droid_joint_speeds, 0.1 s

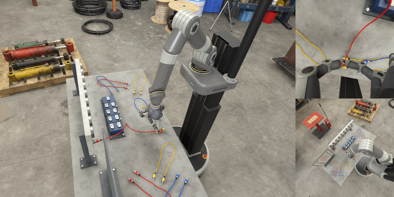R joints -25 42 -5 129 25 12 74, 423 135 958, -1 2 -100, 11 -99 -2, 18, tips 0 -22 158, 30 125 157, 0 19 160, -30 124 157. Torso joints 969. Base. Camera 835 868 1989, -32 -65 -69, -93 37 8

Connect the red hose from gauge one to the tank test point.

[-0.53, 0.26, -0.45, -0.03, 0.49, 0.63, 0.78, 0.88, 0.000, 0.000, 0.000, 0.000, 0.000, 0.000, 0.000, 0.000, 0.000, 0.000, 0.000, 0.000, -0.003, 0.000, 0.000, 0.00]
